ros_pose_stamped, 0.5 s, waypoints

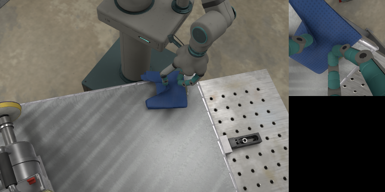R 252 358 889, 9 -9 -99, -71 70 -13, 32, tips 0 -61 178, 6 -4 177, -7 -5 177. Camera 801 496 1819, -40 -21 -89, -53 85 4
pose: {position: {x: 0.2516, y: 0.3577, z: 0.8891}, orientation: {x: -0.385, y: 0.921, z: -0.058, w: 0.026}}
gripper: {position: 0.0322}
thumb: {thumb_x: 0.0000, thumb_y: -0.0613, thumb_z: 0.1781}
index: {index_x: 0.0065, index_y: -0.0041, index_z: 0.1774}
middle: {middle_x: -0.0072, middle_y: -0.0050, middle_z: 0.1774}

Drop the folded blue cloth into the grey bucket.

pose: {position: {x: 0.2208, y: 0.3856, z: 0.8840}, orientation: {x: -0.385, y: 0.922, z: -0.048, w: 0.017}}
gripper: {position: 0.0382}
thumb: {thumb_x: 0.0000, thumb_y: -0.0494, thumb_z: 0.1768}
index: {index_x: -0.0164, index_y: -0.0095, index_z: 0.1623}
middle: {middle_x: 0.0171, middle_y: -0.0094, middle_z: 0.1622}
